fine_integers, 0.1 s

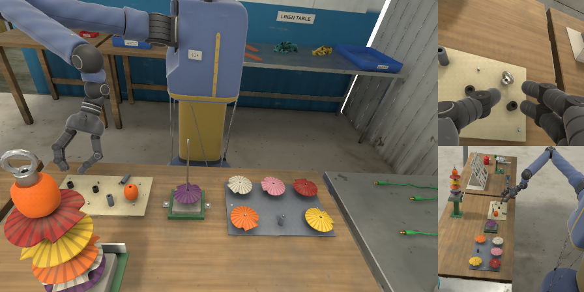R 759 -409 95, 67 -19 -72, 4 -96 28, 27, tips 0 -25 177, 15 24 178, -15 24 178. Base. Camera 1361 -15 655, -80 8 -60, 4 100 9
75893,-40895,9531,26889,1992,10345,2703,0,-2549,17660,1517,2396,17787,-1517,2413,17821,0,0,0

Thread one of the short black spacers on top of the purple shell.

75967,-41069,9204,26881,1985,10350,2726,0,-2598,17636,1517,2396,17794,-1517,2406,17827,-4,-11,-2
